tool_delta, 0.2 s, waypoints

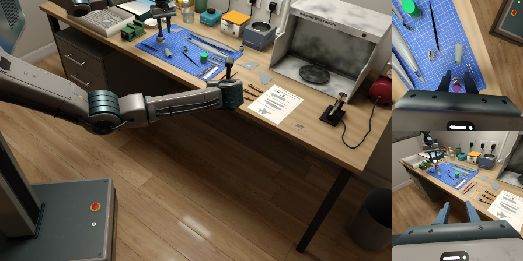R 104 696 908, -8 48 87, 100 -1 9, 38. L -122 783 1412, 3 100 -8, -93 0 -38, 31. Camera 1640, 2 72 70, 100 -3 0

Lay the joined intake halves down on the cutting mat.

R499500500500500501500 L500500490500500500500
